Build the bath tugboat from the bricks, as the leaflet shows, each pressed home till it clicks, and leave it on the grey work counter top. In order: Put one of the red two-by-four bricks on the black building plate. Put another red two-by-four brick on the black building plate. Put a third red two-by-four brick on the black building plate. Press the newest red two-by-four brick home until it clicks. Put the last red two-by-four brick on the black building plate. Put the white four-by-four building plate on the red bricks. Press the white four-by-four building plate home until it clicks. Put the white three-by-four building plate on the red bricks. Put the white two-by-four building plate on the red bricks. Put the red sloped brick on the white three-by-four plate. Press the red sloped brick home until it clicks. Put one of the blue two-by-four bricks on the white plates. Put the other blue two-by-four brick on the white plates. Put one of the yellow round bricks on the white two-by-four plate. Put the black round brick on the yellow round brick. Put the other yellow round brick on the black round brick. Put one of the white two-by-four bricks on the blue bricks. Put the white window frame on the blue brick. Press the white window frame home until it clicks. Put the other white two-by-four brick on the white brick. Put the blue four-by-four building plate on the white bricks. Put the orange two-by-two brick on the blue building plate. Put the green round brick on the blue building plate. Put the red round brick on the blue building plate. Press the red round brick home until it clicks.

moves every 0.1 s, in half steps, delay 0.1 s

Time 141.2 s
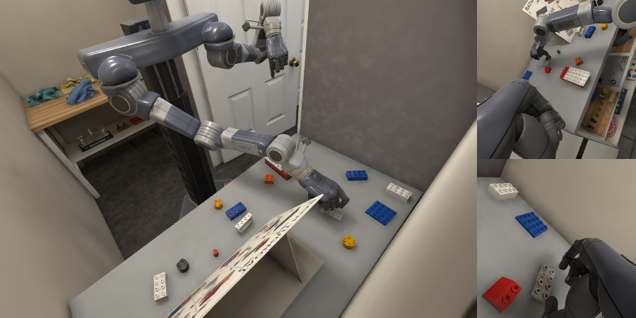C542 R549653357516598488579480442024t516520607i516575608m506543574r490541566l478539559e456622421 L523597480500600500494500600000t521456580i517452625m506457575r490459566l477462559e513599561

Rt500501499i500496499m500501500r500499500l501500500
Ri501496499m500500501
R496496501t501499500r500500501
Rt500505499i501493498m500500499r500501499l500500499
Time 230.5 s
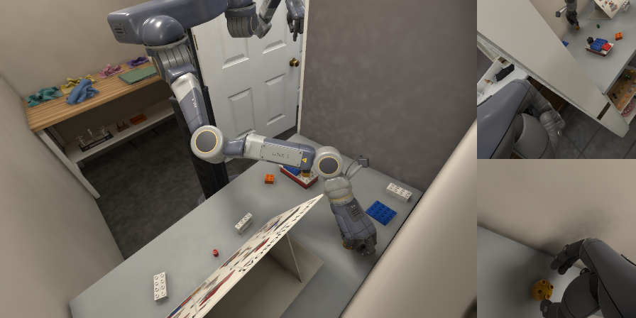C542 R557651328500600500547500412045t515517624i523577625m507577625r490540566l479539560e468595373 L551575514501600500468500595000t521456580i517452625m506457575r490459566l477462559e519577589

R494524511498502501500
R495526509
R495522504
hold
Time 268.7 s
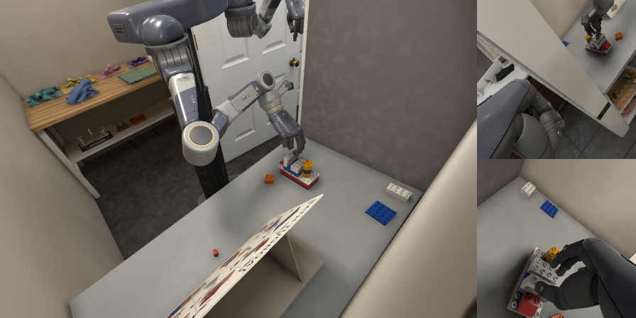C542 R528632406501600498561498421032t543541622i526590626m507584630r490539577l479538563e462588367 L551575514500600500468500595000t521456580i517452625m506457575r490459566l477462559e520577589

Rt503556456m497556472r493597514l479576523
Rt490536471i500516487r496575483l485573495
Rt493513489i500506493m499507494r500524488l494533489
Rt500497502i496493507m500491508r501504497l499508494
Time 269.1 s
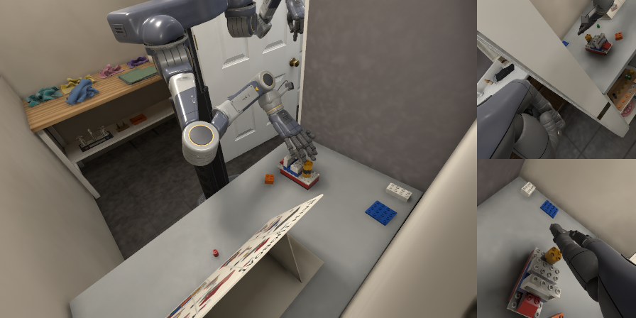C542 R528632406501600498561498421029t561602575i527640601m504652604r482639603l460616592e462588367 L551575514500600500468500595000t521456580i517452625m506457575r490459566l477462559e520577589

Rt498485511i491463524m499451523r501478513l500493505
Rt487472514i490429527m500409503r504429509l506465512
Rt474461508i495423514m502409463r506408474l515431494
Rt467459495i499449501m503446453r506433452l517435465
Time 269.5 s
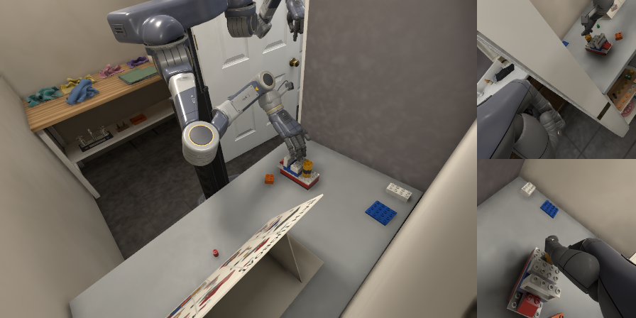C542 R528632406501600498561498421000t552581589i516588628m503576621r485586619l465592603e462588367 L551575514500600500468500595000t521456580i517452625m506457575r490459566l477462559e520577589

Rt475471492r503475454l505462460
Rt486484494m501497491l505492476
Rt496495498i500498499m500499494l503500491
R497500499497500499500t498497498i501496499m500500495l501500495
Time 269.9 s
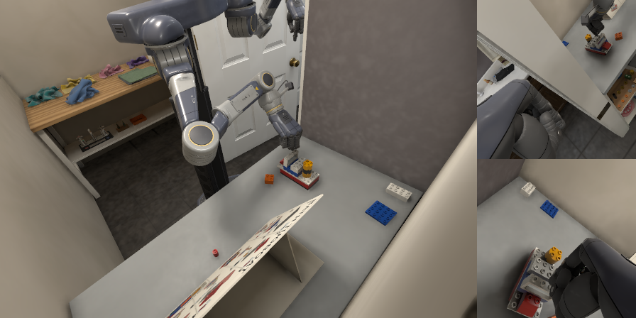C542 R528632406501600498561498421000t523546581i517553626m506543579r490540567l477538564e462588367 L551575514500600500468500595000t521456580i517452625m506457575r490459566l477462559e520577589

R500502500490500491500i501496499l501500497e511494500
R501504502481500484500t498499499i501496499
R500504500476500482500
R499504503477500481500i500499500
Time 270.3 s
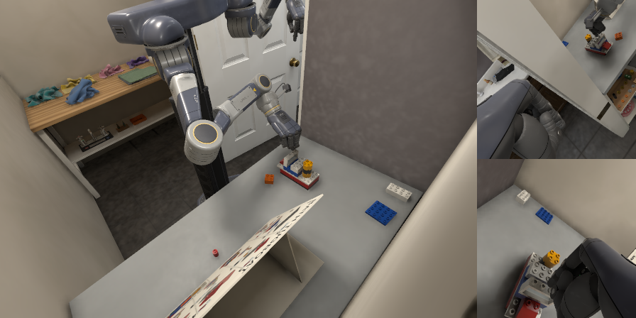C542 R529633405511598485560482422000t521544580i518548624m506543574r490540566l478538560e465588368 L551575514500600500468500595000t521456580i517452625m506457575r490459566l477462559e520577589

R499504503487500488500
R498504501
R497508499
R497512499
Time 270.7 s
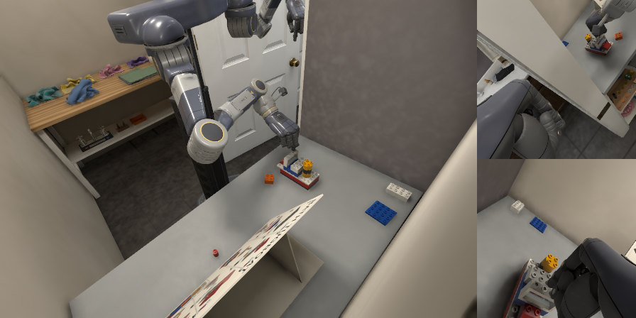C542 R530634405516597480559474424000t521544580i518548625m506543574r490540566l478538560e466589369 L551575514500600500468500595000t521456580i517452625m506457575r490459566l477462559e520577589

R496510501
R495506504
R494508502
R496510500
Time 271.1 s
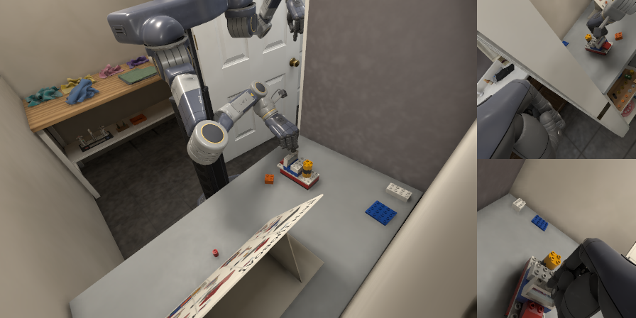C542 R529636406516597480559474424000t521544580i518547624m506543574r490540566l478538560e466590369 L551575514500600500468500595000t521456580i517452625m506457575r490459566l477462559e520577589

R497514499
R497520499e503498501
R497524499i499501500e501500502
R497530499
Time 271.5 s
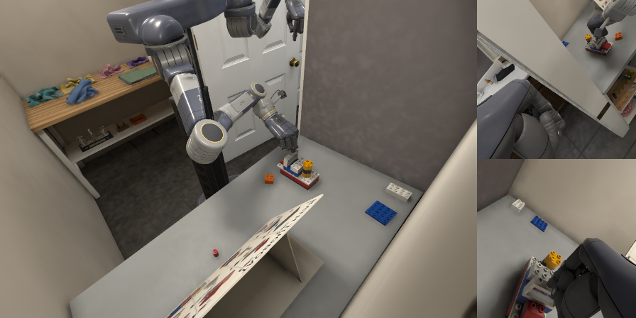C542 R529636406517596479558473424000t521544580i517547624m506543574r490540566l478538560e466589369 L550575514501600500468501595000t521456580i517452625m506457575r490459566l477462559e520577589

Ri499502501
Ri500501500
R497518499i499502501
R497508499
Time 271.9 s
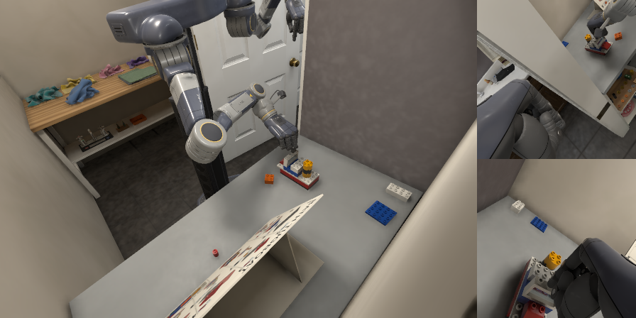C542 R529636406518596479558472424000t521544580i517548625m506544574r490540566l478538560e466589369 L550575515501600500468501595000t521456580i517452625m506457575r490459566l477462559e520577589

R497494497i499502501
R497480497i500501500
R497478499i500499500
Ri500499500
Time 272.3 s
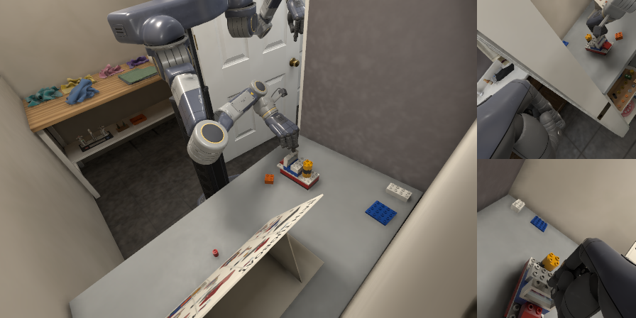C542 R530634405516597480559474423000t521544580i517548625m506543574r490540566l478538560e466589369 L551575514500600500468500595000t521456580i517452625m506457575r490459566l477462559e520577589

hold
hold
R499508498
R501516497
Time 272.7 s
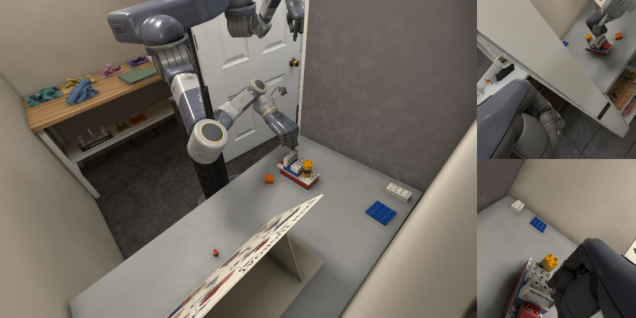C542 R529633406516597480559474424000t521544580i517548624m506543574r490540566l478538560e467589369 L551575514501600500468500595000t521456580i517452625m506457575r490459566l477462559e520577589

R497516499e502498499
R496514500
R494514502
R493516505
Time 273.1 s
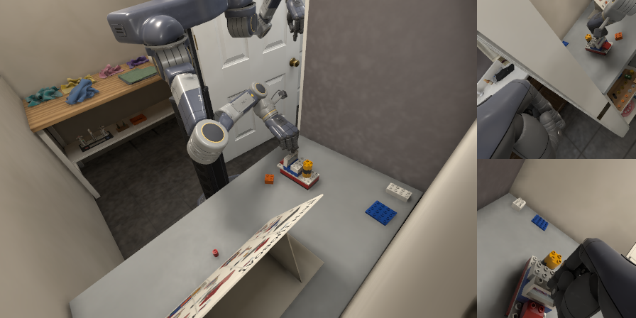C542 R530636406516597479559474423000t521544580i517547624m506543574r490540566l478538560e467589369 L551575514500600500468500595000t521456580i517452625m506457575r490459566l477462559e520577589

R493520505i500501500
R494524502
R496524501
Ri500502501
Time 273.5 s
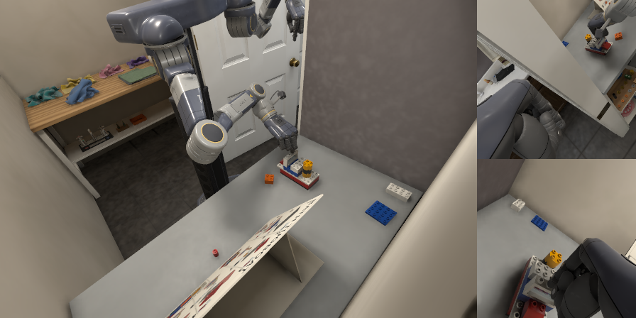C542 R529637406517596479558473424000t521544580i517547624m506543574r490540566l478538560e466590369 L550575514501600500468501595000t521456580i517452625m506457575r490459566l477462559e520577589

hold
hold
R498512501i500501500
R499498498
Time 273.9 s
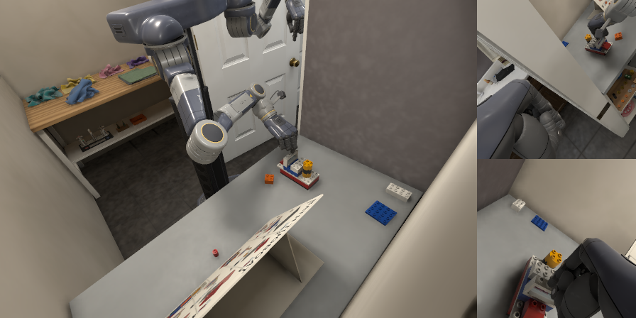C542 R529637406517596479559473424000t521544580i517549625m506543574r490540566l478538560e466590370 L550575514501600500468501595000t521456580i517452625m506457575r490459566l477462559e520577589

R501482497i500499500
R499468498i499502501
R496472500i499502501
Ri499500500
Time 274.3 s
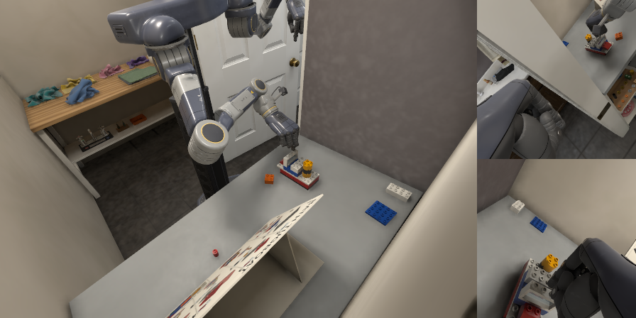C542 R530632406515597480559475424000t521544580i517548625m506543574r490540566l478538560e467589369 L551575514500600500468500595000t521456580i517452625m506457575r490459566l477462559e520577589

Ri500499500
hold
hold
hold
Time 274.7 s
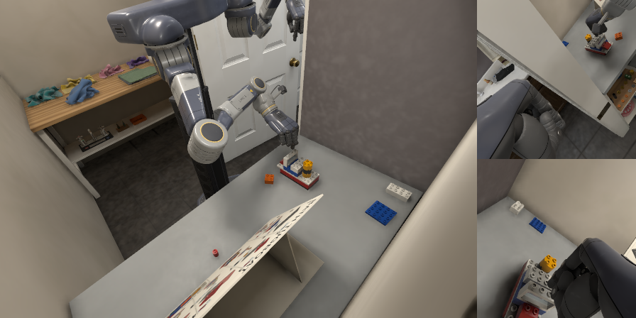C542 R529632406516597480559474424000t521544580i517548624m506543574r490540566l478538560e467589369 L551575514501600500468500595000t521456580i517452625m506457575r490459566l477462559e520577589

Rt502502501i499506502m500500501
Rt514514507i498532504m500499515r500499506l500500501
Rt527529508i501563496m498529545r498508533l500499513
R498500501t531540502i506579477m497582543r495550553l492521539
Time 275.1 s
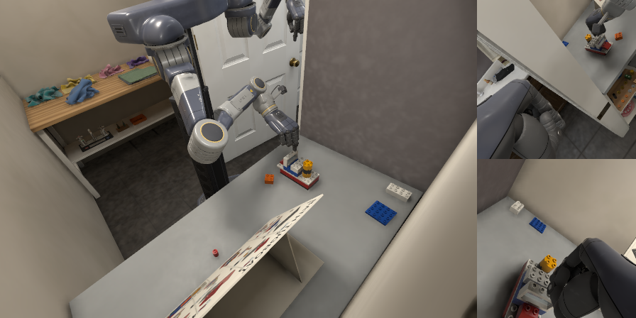C542 R529632406516597480559474424000t535557588i515580629m505545596r490539578l478537564e467589369 L551575514501600500468500595000t521456580i517452625m506457575r490459566l477462559e520577589

Rt523542490i510562470m499601513r492594531l484565536e504494499
Rt508534482i509531478m501575485r492594495l480580511
Rt500519486r498556476l489558489
Rt498507493i502500500m500507495l498521488
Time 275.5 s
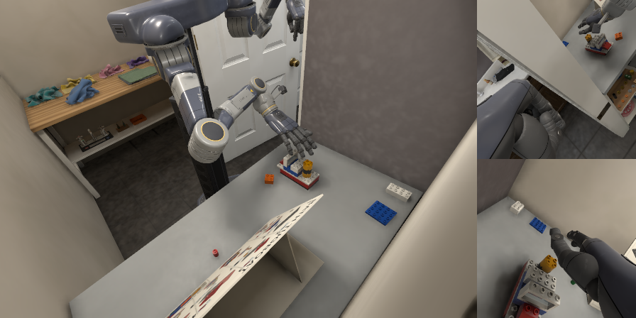C542 R529632406516597480559474424026t558602575i526640600m504647608r481640602l459614594e467588369 L551575514500600500468500595000t521456580i517452625m506457575r490459566l477462559e520577589

Rt502494506i502493507m500481511r502495504l501502498
Rt495487514i502483514m500424514r504452523l503477512
Rt486481518i503479515m501397476r507406502l512435505
Rt477482514i501478513m501422442r507408454l517424473
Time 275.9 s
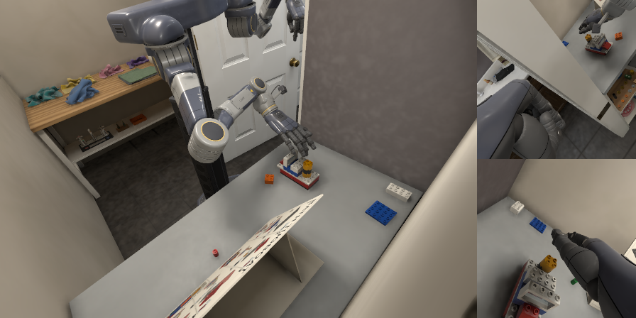C542 R529632406516597480559474424000t552591588i529625614m505571619r487590621l465588604e467588369 L551575514500600500468500595000t521456580i517452625m506457575r490459566l477462559e520577589

Rt482487509r503448438l513449452
Rt489495502i500492504l508484463
Rt497497501m500501493l503500486
Rt499498499r500500498l501501497
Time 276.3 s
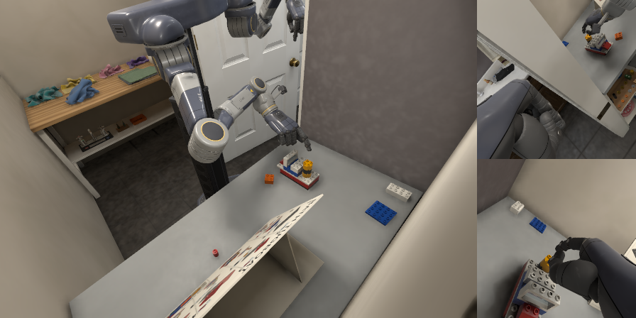C542 R529632406516597480559474424000t533580595i529610621m505540565r490538559l478536558e467588369 L551575514500600500468500595000t521456580i517452625m506457575r490459566l477462559e520577589

R515496490500494500500r500500499l500500498
R545490474503484501500l500500498
R569492462503478501500e487462477
R583504454503478501500l500500498e495464483
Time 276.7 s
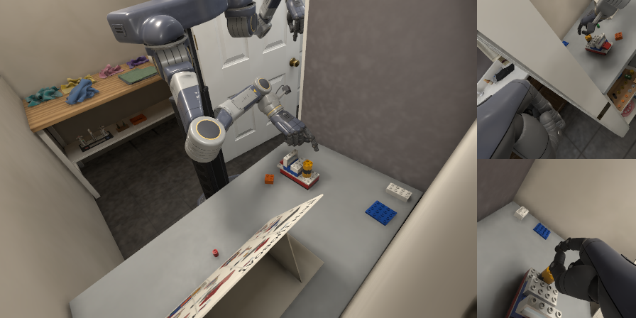C542 R536631402516597482565476428000t533578595i529610621m505541564r490538558l478537556e466585367 L551575514501600500468500595000t521456580i517452625m506457575r490459566l477462559e520577589

R589514452503480501500l500501499e503476492
R589518452503482501500l500501499e510484498
R589522454503482501500e519488503
R589524454502482499500e524492508
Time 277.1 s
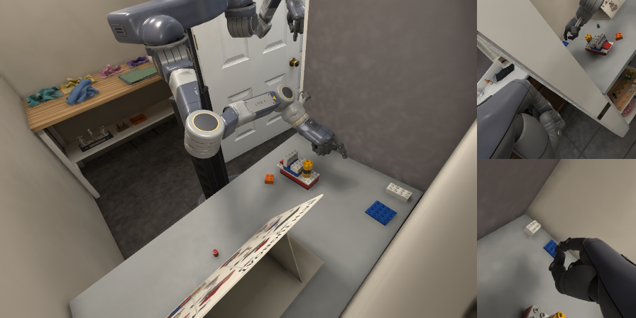C542 R556635392516598486575478438000t533578595i529610621m505541564r490538558l478537555e467579365 L551575514501600500468500595000t521456580i517452625m506457575r490459566l477462559e520577589

R588528455502484499500e533494513
R585532454501484502500e540498519
R586536456501482502500e544500524
R584542456503480501500e548502530
